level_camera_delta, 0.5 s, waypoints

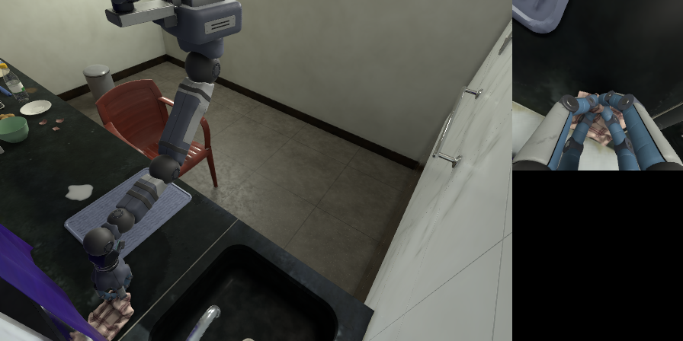R -390 900 334, -7 99 -13, 74 -4 -67, 4, tips 0 -8 146, 10 1 146, 0 12 146, -11 2 147. Base. Camera 922, 4 71 70, 100 -5 0

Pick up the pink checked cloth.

R488420521495492505496t500529478i461499467m500462469r542498464 B500500500
